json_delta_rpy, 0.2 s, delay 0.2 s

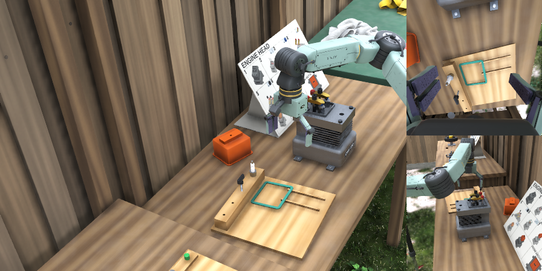R 569 240 179, -1 5 -100, -97 -23 0, 120. Base. Camera -441 1065 1088, 73 -39 -56, -53 -84 -11

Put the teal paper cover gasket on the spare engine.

{"arm": {"position": {"x": -4.6, "y": 20.0, "z": -20.2}, "rotation": {"roll": 0.3, "pitch": 0.2, "yaw": 23.5}}}
